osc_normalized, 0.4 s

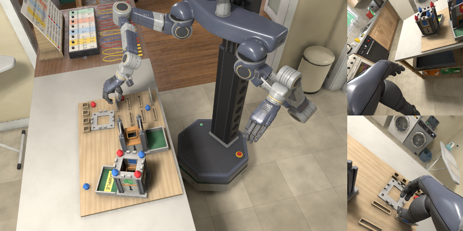R 537 -209 162, 1 0 -100, 88 -48 1, 22, tips 15 28 125, 24 66 125, 6 65 125, -10 40 66, -21 39 60. L 275 411 279, 0 0 -100, -100 0 0, 96, tips 15 12 123, 21 -106 124, 4 -106 125, -13 -107 122, -28 -104 102. Base. Camera 970 745 1219, -41 -49 -77, -74 67 -3

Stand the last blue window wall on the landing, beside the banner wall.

[-0.205, -0.395, -0.208, 0.008, 0.009, -0.026, 0.53, 0.000, 0.000, 0.000, 0.000, 0.000, 0.000, 0.000, 0.000, 0.000, 0.000, 0.000, 0.000, 0.000, 0.000, 0.000, 0.000, -0.002, 0.001, 0.000, 0.000, 0.000, -1.00, 0.000, 0.000, 0.000, 0.000, 0.000, 0.000, 0.000, 0.000, 0.000, 0.000, 0.000, 0.000, 0.000, 0.000, 0.000, 0.000, 0.000, 0.000]
